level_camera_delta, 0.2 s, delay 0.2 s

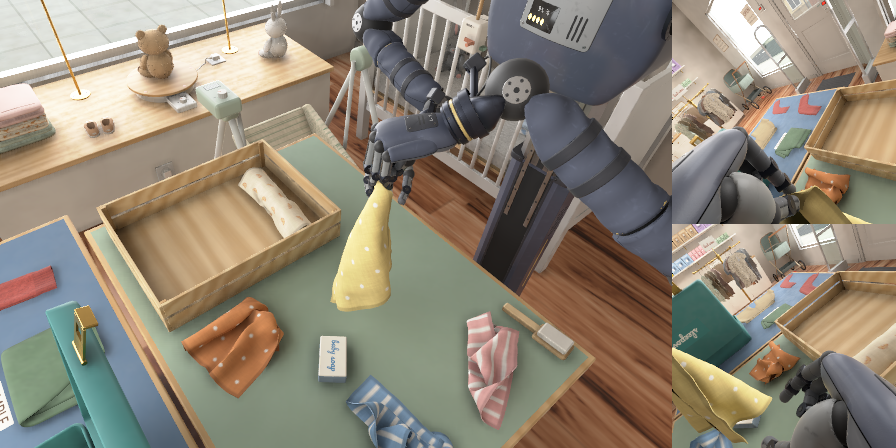R 119 610 654, -4 42 -91, -99 10 9, 23, tips 15 21 124, 15 73 125, 6 43 74, -10 40 66, -22 39 60. L 76 451 522, -26 97 0, 97 26 0, 0, tips 14 -38 125, 17 -51 126, 6 -45 63, -10 -43 56, -22 -42 51. Base. Camera 1604, 2 72 69, 100 -3 0

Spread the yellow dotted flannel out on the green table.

R506500482499502497499t500501500i499500500m500500500r500500501l500500500 L500500500t503481493i504519492m500500500r500500500l501500501 B500500500
